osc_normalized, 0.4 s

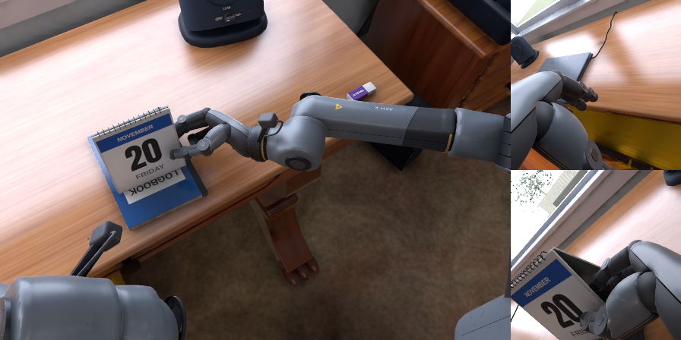R 547 -369 776, 79 58 -18, 55 -81 -19, 18, tips 17 29 123, 25 64 124, 6 64 125, -13 41 67. L 588 -23 926, 0 0 -100, -100 0 0, 96, tips 17 13 122, 29 -106 123, 6 -107 125, -18 -107 121. Camera 340 27 1475, 8 -48 -88, -98 -22 3

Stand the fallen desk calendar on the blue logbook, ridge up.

[-0.175, -0.150, 0.045, 0.000, 0.000, 0.000, 0.34, 0.000, -0.058, 0.002, 0.007, 0.057, 0.000, 0.000, 0.061, -0.004, 0.000, 0.000, 0.000, 0.000, 0.000, 0.000, 0.000, 0.000, 0.000, -1.00, 0.000, 0.000, 0.000, 0.000, 0.000, 0.000, 0.000, 0.000, 0.000, 0.000, 0.000, 0.000]
